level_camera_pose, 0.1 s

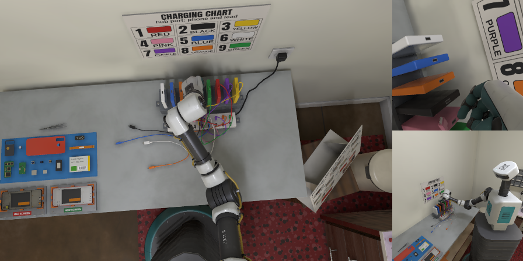R -1 1084 326, 40 91 10, -47 12 88, 10, tips 18 29 107, 18 65 108, 6 44 75, -10 40 66, -22 39 59. Base. Camera 2091, -1 99 17, 100 1 0
R500771331540591510453512588010t500500500i500500500m500500500r500500500l500500500 B500500500

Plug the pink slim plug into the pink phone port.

R499771330536593508445514582011i500501500
